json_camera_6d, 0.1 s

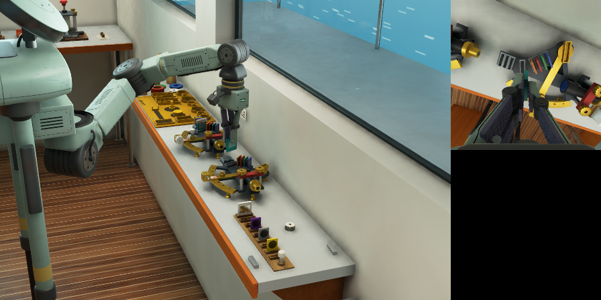R 18 -39 1791, -2 93 38, 65 30 -70, 5. Base. Camera 776, 1 -92 -38
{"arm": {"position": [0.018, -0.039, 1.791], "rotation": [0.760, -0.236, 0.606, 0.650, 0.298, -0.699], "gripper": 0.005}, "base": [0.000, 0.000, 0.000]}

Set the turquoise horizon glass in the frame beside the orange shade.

{"arm": {"position": [0.018, -0.023, 1.807], "rotation": [0.753, -0.240, 0.612, 0.657, 0.294, -0.694], "gripper": 0.000}, "base": [0.000, 0.000, 0.000]}
